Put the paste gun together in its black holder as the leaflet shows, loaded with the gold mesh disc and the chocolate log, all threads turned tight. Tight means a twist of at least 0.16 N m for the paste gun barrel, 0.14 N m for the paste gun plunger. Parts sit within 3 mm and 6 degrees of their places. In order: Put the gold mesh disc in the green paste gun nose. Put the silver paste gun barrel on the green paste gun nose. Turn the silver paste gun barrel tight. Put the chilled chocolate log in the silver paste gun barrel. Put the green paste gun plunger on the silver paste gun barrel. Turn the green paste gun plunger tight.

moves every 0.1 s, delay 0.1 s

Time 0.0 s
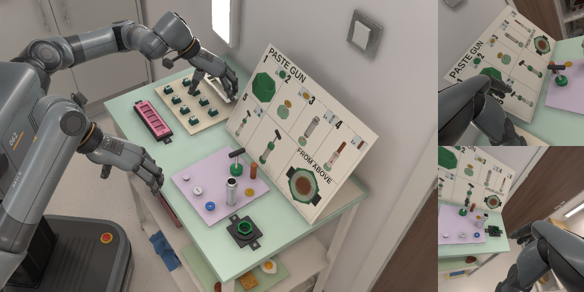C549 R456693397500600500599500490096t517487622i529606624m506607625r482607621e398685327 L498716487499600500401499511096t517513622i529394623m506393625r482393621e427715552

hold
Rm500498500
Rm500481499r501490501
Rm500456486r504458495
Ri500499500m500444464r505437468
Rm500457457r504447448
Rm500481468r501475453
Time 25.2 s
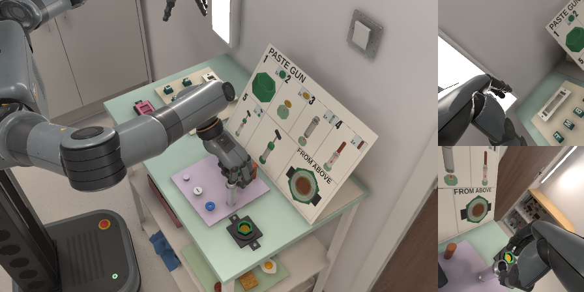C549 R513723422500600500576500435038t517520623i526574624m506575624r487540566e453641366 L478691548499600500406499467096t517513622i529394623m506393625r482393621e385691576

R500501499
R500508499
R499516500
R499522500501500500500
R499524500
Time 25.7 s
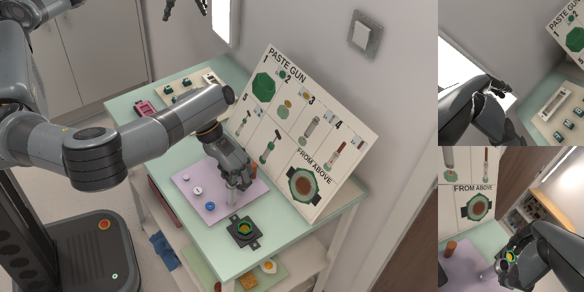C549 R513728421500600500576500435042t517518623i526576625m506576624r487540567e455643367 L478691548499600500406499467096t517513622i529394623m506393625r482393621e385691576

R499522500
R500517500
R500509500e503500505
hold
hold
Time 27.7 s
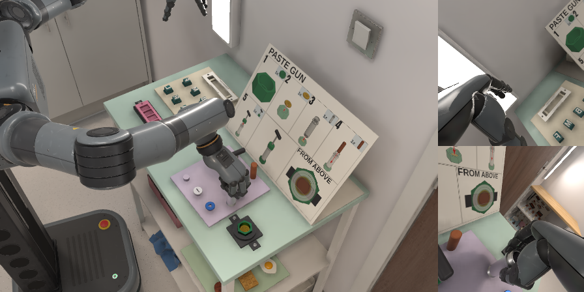C549 R513737421500600501576501435023t517524624i525566624m506561625r487540567e457644369 L478691548499600500406499467096t517513622i529394623m506393625r482393621e385691576

Rt501517496i499493498m500495497
Rm500493496r500500497
Ri500494499m500492497r500500497
Rt501513497r500500497
Rr500500497
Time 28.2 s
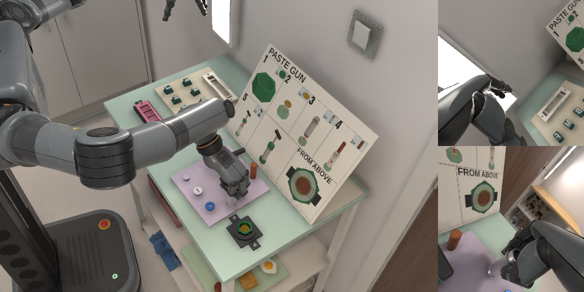C549 R513737421500600501576501435019t517527623i525564625m506562625r487540562e457644369 L478691548499600500406499467096t517513622i529394623m506393625r482393621e385691576

Rr500500497
R500499500
R500493498500499500500r500501497
R502487495500495500500
R506485485500483500500
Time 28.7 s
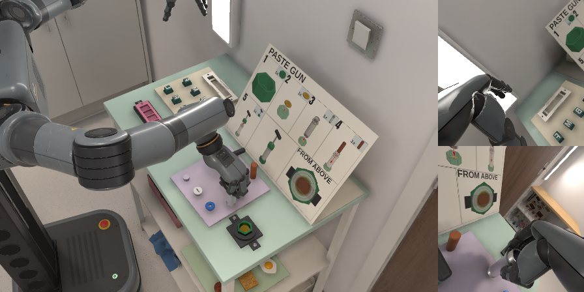C549 R513734421500600501578500438019t517527623i525564625m506562625r487541558e455644367 L478691548499600500406499467096t517513622i529394623m506393625r482393621e385691576

R509486475500471500500t501514496i500494498m500491496r500501499
R511488470500466500500t501516496i499493498m500490496
R511490469500465501500t501518495i499492497m500489495r500501499
R511492470501465501500t501519494i499491497r500501499
R511494473501468500500
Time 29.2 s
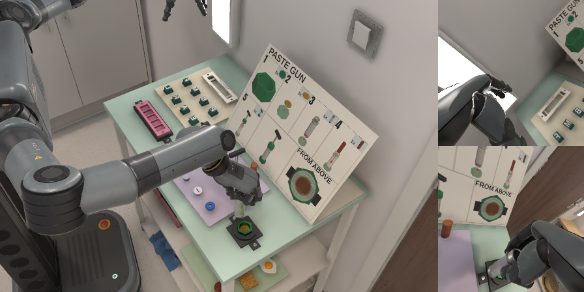C549 R519728406499600500600501495018t516527623i525563624m506562625r486542557e437647347 L478691547499600500405499467096t517513622i529394623m506393625r482393621e385691576

R508500481500479499500i499492498
R504508490500491499500
R502507497
R500503500501500500500
hold
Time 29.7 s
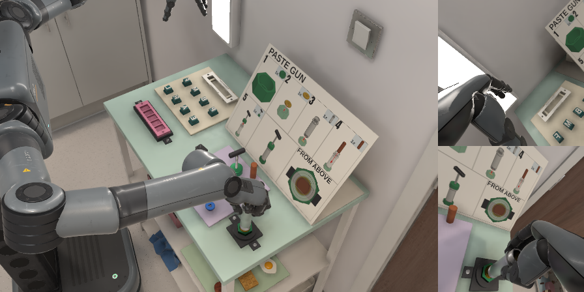C549 R522730400500600500599500514018t516528623i525563625m506562625r486543556e433649344 L478691548499600500406499467096t517513622i529394623m506393625r482393621e385691576

hold
R499502500502500498500
R498506500503500497500
R498507500
R499506500
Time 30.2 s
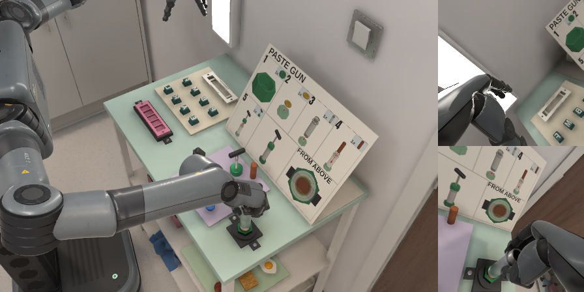C549 R521732400503600503599497514018t516528623i525563625m506562625r486543556e432650344 L478691547499600500406499467096t517513622i529394623m506393625r482393621e385691576

R499506500
R500506500
R500503500
hold
hold
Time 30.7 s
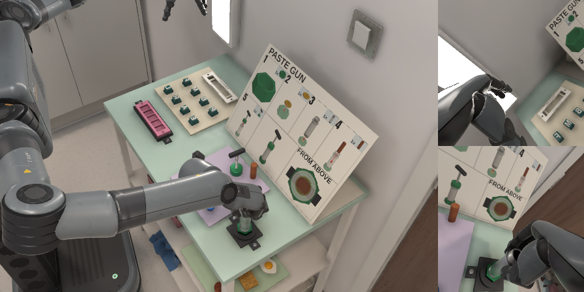C549 R521734400503600503599497514018t516527623i525563624m506562625r486543556e433650344 L478691548500600500406499467096t517513622i529394623m506393625r482393621e385691576

hold
R500502500500515500500
R500502500500531500500
R500501500500538500500t503518495i499492497
R501501500499546500500e531492524
R501501500499554500500
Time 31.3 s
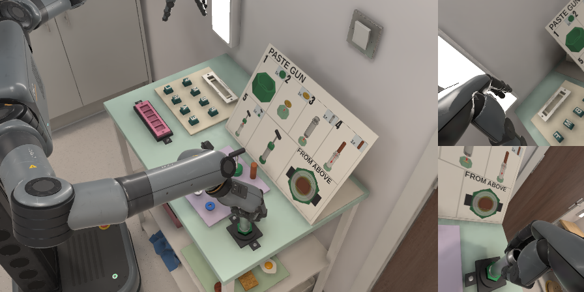C549 R521734400503600503595498469018t516528623i525563624m506562625r486543556e441648350 L478691548499600500406499467096t517513622i529394623m506393625r482393621e385691576

R501500500499558499500
R501500500499558499500e540499544
R501501500499558500500
R500500500499558500500
R500500500499558500500
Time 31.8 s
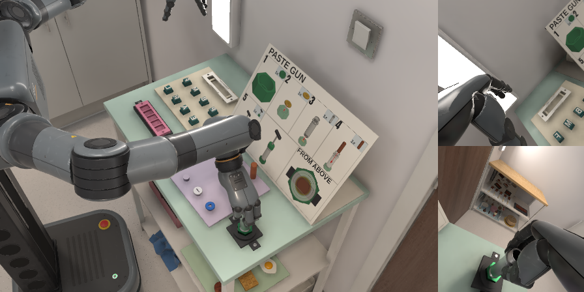C549 R521734400504600498516498401018t516527623i525563624m506562624r486543556e460649371 L478691548500600500406499467096t517513622i529394623m506393625r482393621e385691576

R500501500499558500500
R500501500500558500500
R500501500500558500500
R500501500500558500500
R500501500500558500500
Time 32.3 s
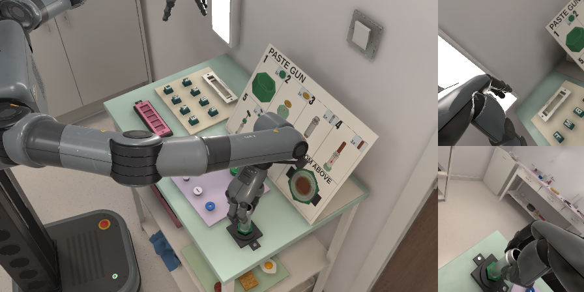C549 R521734400499600496419497441018t516527623i525563624m506562624r486543556e468663382 L478691548500600500406499467096t517513622i529394623m506393625r482393621e385691576

R500501500500558500500
R500501499500557499500e495514485
R500502499500557499500
R499502499501558499500
R499502499501558499500
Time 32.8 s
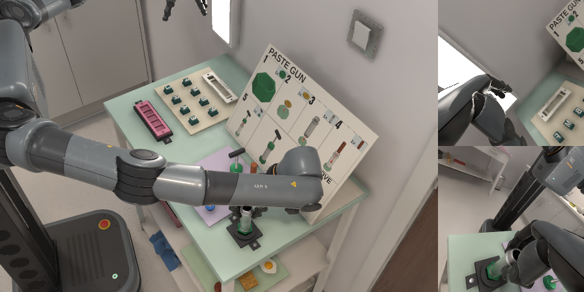C549 R521734400496600498410498544018t516527623i525563624m506562624r486543556e464670372 L478691548500600499405499467096t517513622i529394623m506393625r482393621e385691576

R500502499501556500500t503515496i499493498m500492497
R500500499501536500500t501506499i500498499m500497499
R500500499501513500500t500499500i500501500m500501500
R501500500t500499500i500501500m500501500
R501500501501499500500t500498500i500502500m500501500
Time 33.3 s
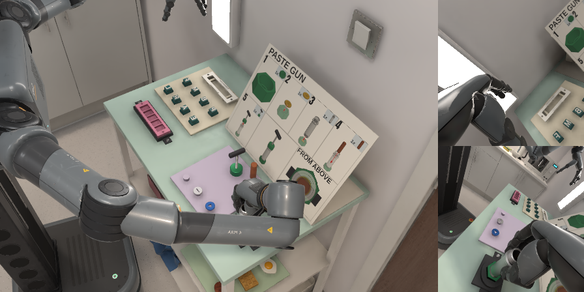C549 R521734400496600501456497590021t516526623i525564624m506563625r486543556e456667359 L478691547499600500406499467096t517513622i529394623m506393625r482393621e385691576

Rt500498500i500502500m500502500
R499500499500499500500t500495500i500505500m500506500r500500501
Rt500492500i501509501m500511500r500499505
Rt500495500
Rr500499505
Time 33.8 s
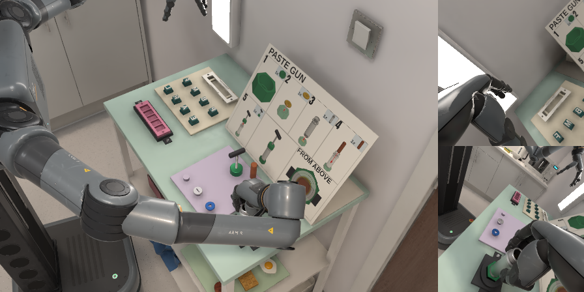C549 R521734400496600502454497589035t516520623i526572625m506572625r487542559e456668359 L478691547499600500406499467096t517513622i529394623m506393625r482393621e385690576

Rt501500500i500502500r500499505
R500499500500497500500r500499505
R500500500500477500500r500499504
R501500500500454500500
R501500502500444501500
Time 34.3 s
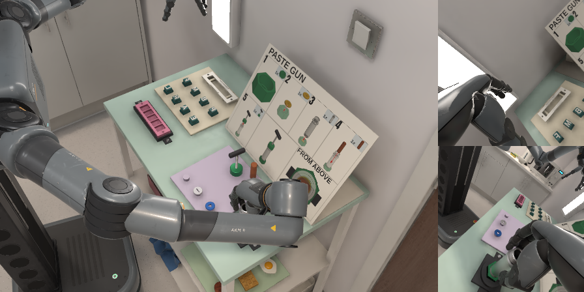C549 R521734400496600501434497575040t517519623i526575625m506575625r487540566e462670367 L477691547500600500405500467096t517513622i529394623m506393625r482393621e385690576

R501500502499442501500
R500499501499441500500
R499498500499441500500
R499498500499441501500e502476512
R500499500499442501500
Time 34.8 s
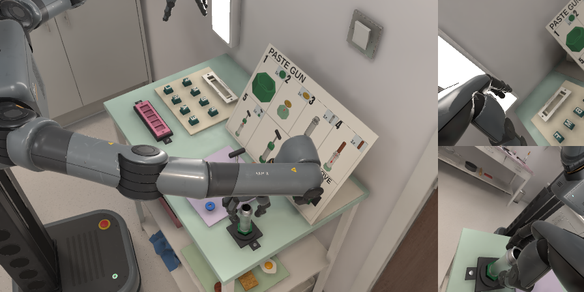C549 R521734400498600498403498474040t517519623i526575625m506575625r487540566e469665382 L478691548499600500406499467096t517513622i529394623m506393625r482393621e385691576

R500499500499442501500
R500499500499441500500
R500499499500441500500
R500499500500441501500
R499500500500442501500
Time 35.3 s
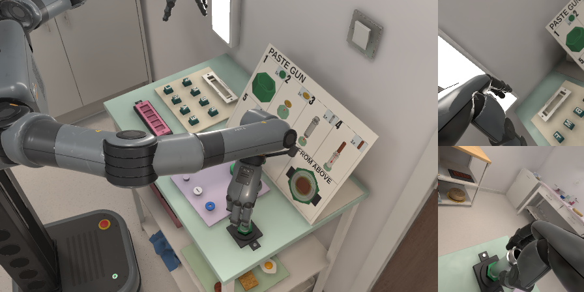C549 R521734400502600497482497402040t517519623i526575625m506575625r487540566e462652373 L478691548499600500406499467096t517513622i529394623m506393625r482393621e385691576

R499500500500442500500t500502500i500497500m500497500
R500500500500442500500t500504500e467488462
R499500500501443500500t500501500m500498500
R499500500501442501500t500505499i500497499m500498499
R499500500501444501500t499500500i500500499m500499500
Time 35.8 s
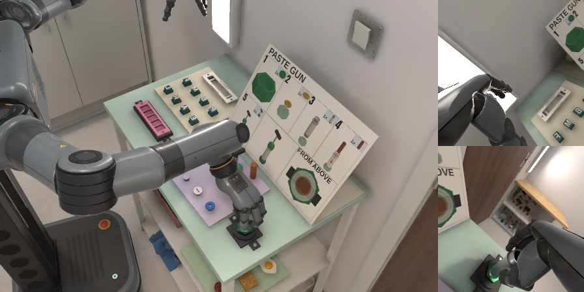C549 R521734401504600500580497440035t517521623i526572625m506573625r487540566e444648352 L478691548499600499405499467096t517513622i529394623m506393625r482393621e385691576

R499501499501452500500
R499501499501463500500i500501500
R500500499501467500500t500499500
R501500499502474500500t500504500i500497501m500495500
R502499498502488500500
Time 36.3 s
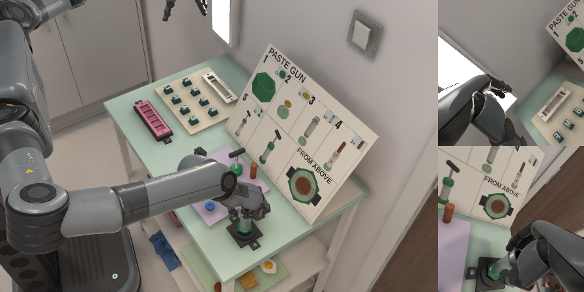C549 R521734401503600502599497517034t516521623i526572624m506572625r487540566e432651344 L478691548499600499405499467096t517513622i529394623m506393625r482393621e385691576

R502500498501498500500t500504500i500496500m500495500
R501500499t500504500i499494500m500495500
Rt500504500m500495500
Ri500495500m500495500
Rt500499500i499494500m500500499
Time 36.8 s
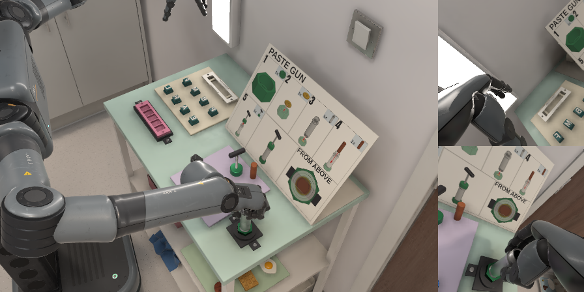C549 R521734400503600503597497523022t516526624i525565625m506564625r487540566e432651343 L478691548499600500406499467096t517513622i529394623m506393625r482393621e385691576

R500501500500506500500t500501500i500498500m500498499
R499502500500518500500t501508498i500497499m500496498r500500499
R499502500500528500500t502516496i500495498m500493498r500500497
R501501500500533500500t502518495i499493497m500492497
R501500499499541500500t503519494i499492497m500490496r500500497
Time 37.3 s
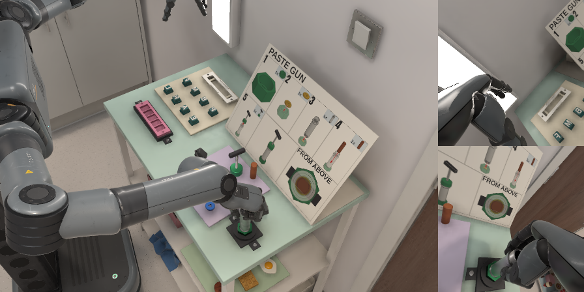C549 R521735400503600503600497492019t516527623i525563625m506563624r487540565e436650346 L478691548499600500406499467096t517513622i529394623m506393625r482393621e385691576

R501500499499552500500t503519494i499491497r500500497
R501500500499558499500e543495538
R501500501498559500500r500500497
R500500500498559500500t502518495m500489496r500500497
R499500500499559500500e533509541
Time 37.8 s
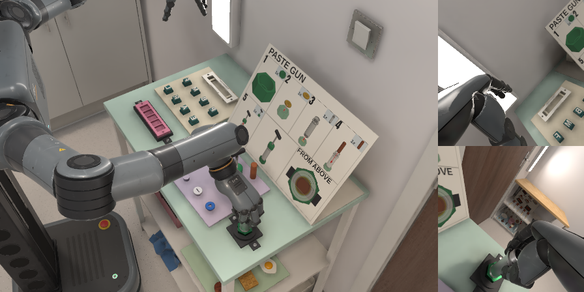C549 R521735400504600499546497412018t517528623i525563624m506563624r487540560e456650364 L478691548499600500406499467096t517513622i529394623m506393625r482393621e385691576

R499500500499559500500r500501498
R500500500499559500500
R500500500500559500500
R500500500500559500500r500501499
R499500500500558500500
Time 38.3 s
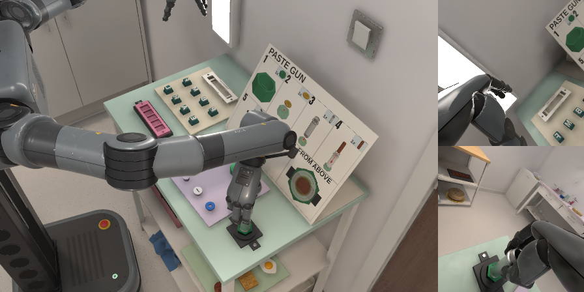C549 R521735400500600496440497420018t516528623i525562624m506563625r487541558e467661380 L478691548499600500406499467096t517513622i529394623m506393625r482393621e385691576

R499500500500558500500
R499500499500558499500
R500501499500558499500
R500501499500559499500e491509477
R500501499500559499500
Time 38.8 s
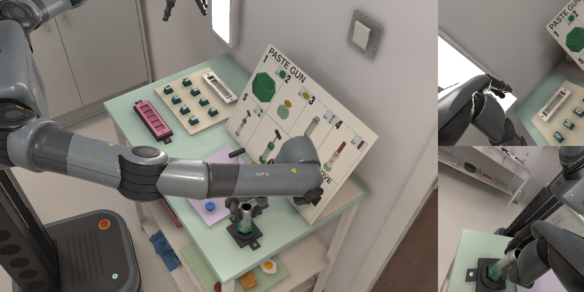C549 R521735400496600497402497519018t516528623i525562624m506563625r487542557e467671377 L478691548499600500406499467096t517513622i529394623m506393625r482393621e385691576

R500501499501559499500
R500501499501557499500t502517495i499493498m500491496r500501499
R500500499501540499500t501508498i500497499m500496498
R500499499501516499500t500499500i500501500m500500501r500499500
Rt500499500m500501500r500499501
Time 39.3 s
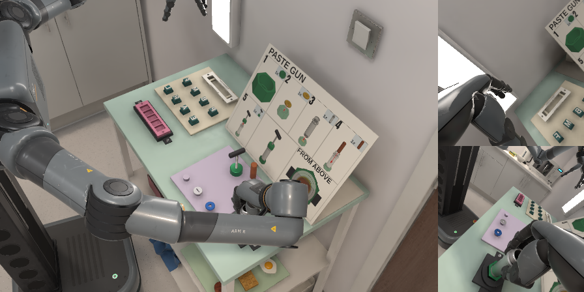C549 R521735400496600501455497589019t516527623i525563624m506564624r486543556e456669359 L477691547500600500405499467096t517513622i529394623m506393625r482393621e385691576

R500500501500499500500t500498500i500501500m500501500
R500500500500498500500t500498500i500502500m500502500
Rt500497500i500504500m500504500
Rt500492500i501511500m500511500r500499504
R500500500500498500500t501494500i501509500m500509500r500498506
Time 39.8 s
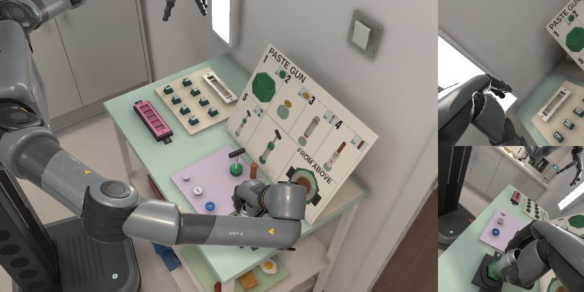C549 R521734400496600502454497589027t516524623i525567625m506567625r487542557e456669359 L478691547499600500406499467096t517513622i529394623m506393625r482393621e385691576

R500500500500481500500r500498506
R500499500500458500500r500499505
R500499501500445500500
R500499502500441501500r500500502
R500499502499441501500
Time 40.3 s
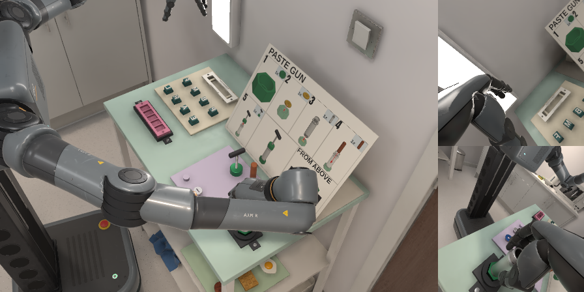C549 R521735399496600500410497544040t517518623i526575625m506575625r487540565e466672375 L478691548499600500406499467096t517513622i529394623m506393625r482393621e385691576

R500498501499441500500r500500501
R500498500499442501500
R500499500499441501500
R501500501500441501500
R500500501500441500500e492474488
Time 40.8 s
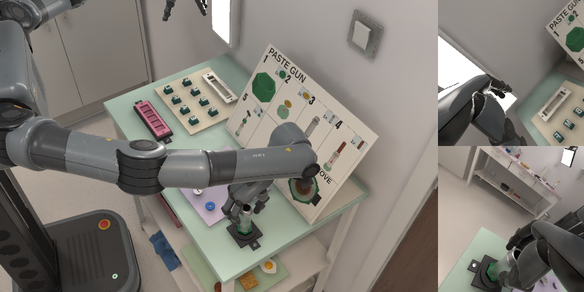C549 R521735400499600496422497438040t517518623i526575625m506575625r487540566e467662380 L478691548499600500406499467096t517513622i529394623m506393625r482393621e385691576

R500499500500442500500
R499499500500442500500
R499499500500442500500
R500500500500443501500t500501500i500499500m500498499
R500500501500442501500e470487466
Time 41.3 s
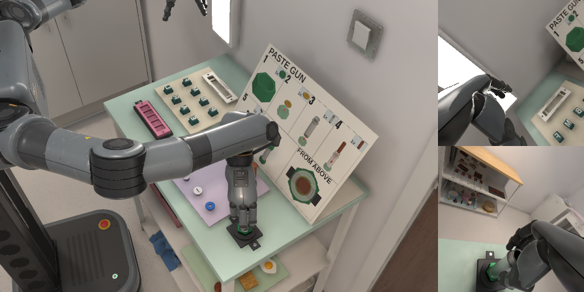C549 R521734400503600498521497402040t517518623i526575625m506575625r487540566e457651365 L478691548499600499405499467096t517513622i529394623m506393625r482393621e385691576

R499500501500442500500t500507500i500497500m500496499r500501499
R498500501501443500500t500503500m500498500r500501500
R499500500501443501500t500506500i500497500m500498500
R500500499501450500500t500499500i500499500m500500501r500500501
R499500499501461500500
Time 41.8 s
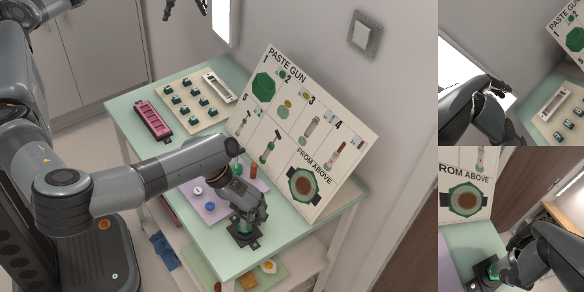C549 R521734400503600501597497475031t517523623i526571625m506572624r487541566e437650347 L478691547499600500405499467096t517513622i529394623m506393625r482393621e385691576

R499500499501467501500i500501500
R501500499502472500500t500503500i500497500m500497500
R502500498502485499500i500495500m500494500
Rt500504500
R501500499t500504500i500495500m500494500
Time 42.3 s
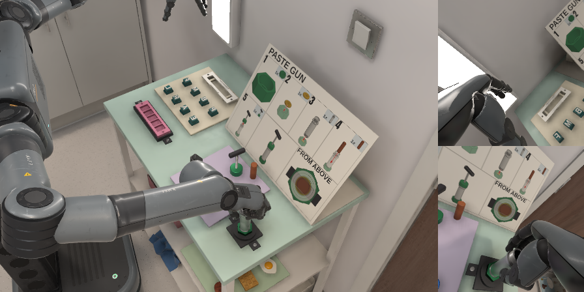C549 R521734400503600503597496523027t517525623i525568625m506568625r487540567e432652343 L478691547499600500406499467096t517513622i529394623m506393625r482393621e385691576

Ri500495500m500494500
Rt500504500i500495500m500494500
Rt500499500i500497500m500499499
Rt501508498i500497499m500497498r500500499
R499501500500508501500t501516496i500494498m500494497r500500497
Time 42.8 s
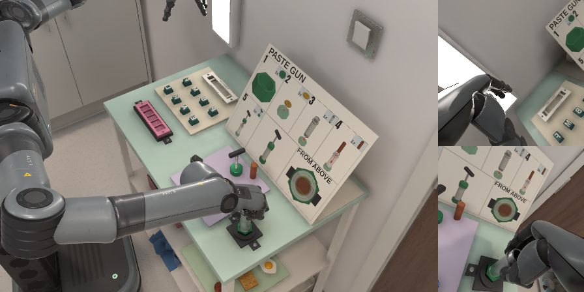C549 R521734400503600503597496522022t517525624i525563625m506563625r487540567e432652343 L478691548499600500406499467096t517513622i529394623m506393625r482393621e385691576

R499501500500521501500t502521494i499492497m500491496
R500501501500530500500t501513497i500495498m500494498r500500497
R501501501499534499500t502515496i499493498m500492497r500500497e519494513
R501500500499543500500t503517495i499492497m500491496r500500497
R501500500499553500500t503518494r500500497
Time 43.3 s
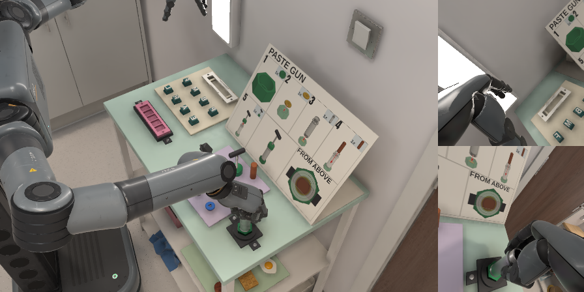C549 R521735400503600502597497474019t516528623i525563624m506563625r487541562e440650349 L478691547500600500406499467096t517513622i529394623m506393625r482393621e385691576

R502500500499558499500r500500497
R501500500498559499500e542501542
R500500500499559500500t503518495r500501497
R500500500499559500500
R500500499499559500500
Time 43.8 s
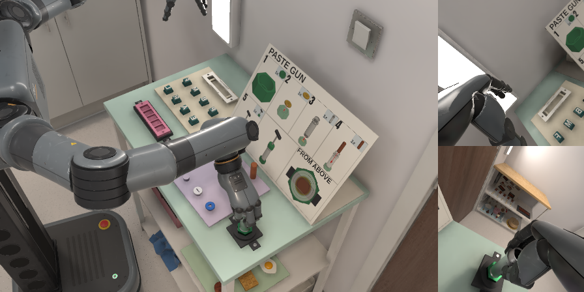C549 R521735400504600498521498402018t517528623i525563624m506563624r487541558e460652369 L478691548499600500406499467096t517513622i529394623m506393625r482393621e385691576

R500500500499559500500r500501499
R499500500500559500500e518522527
R499500500500559500500
R499500499500559500500
R499500499500559500500
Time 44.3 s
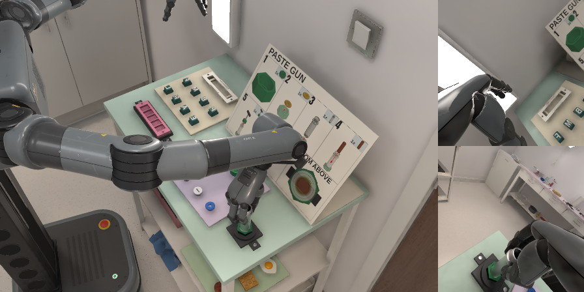C549 R521735400499600495421497439018t517528623i525563624m506563624r486542557e468665381 L478691548499600500406499467096t517513622i529394623m506393625r482393621e385691576

R499500499500559500500
R499500499500559499500
R499501499500558499500
R499501499501559499500e482502463 Le500500500
R500501499501559499500
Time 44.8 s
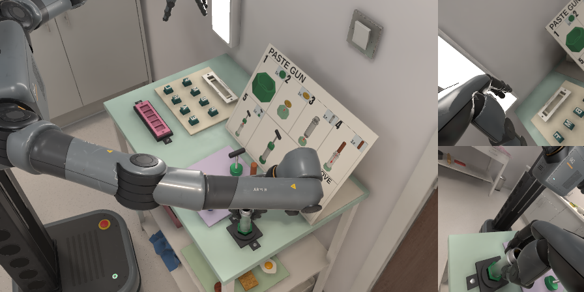C549 R521735400496600498410497545018t517528623i525563624m506563624r486542557e464672371 L478691548499600499406499467096t517513622i529394623m506393625r482393621e385691576

R500501499501556499500t502515496i499493498m500493497
R499499499501536499500t501505499i500497499m500497499
Rt500499500i500501500m500501500
R501499500t500499500
R501499501501499500500t500499500i500502500m500502500
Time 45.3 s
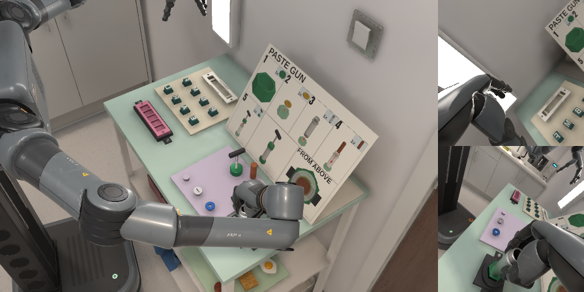C549 R520735400496600501456497590021t516526623i525564624m506564624r486542557e456669358 L478691547499600500405499467096t517513622i529394623m506393625r482393621e385691576

Rt500498500i500502500m500502500
R499500500500499500500t500495500i501505500m500506500r500500501
R500500499500498500500t500492500i501509500m500509500r500499505
R500500500500496500500t500494500
R500500500500477500500r500499505
